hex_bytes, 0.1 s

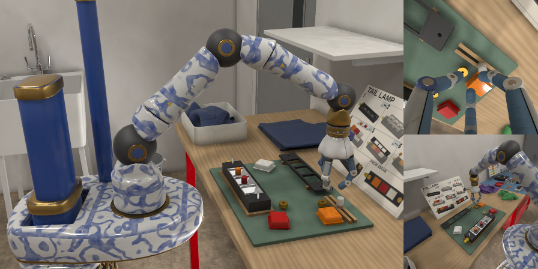R 346 584 1096, -1 100 1, 35 1 -94, 29, tips 0 -23 147, 20 12 146, -19 11 146. Base. Camera 676, -1 36 93, 100 3 0

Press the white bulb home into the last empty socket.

82E83C838800800800CAB800800800800800800800800800800800800
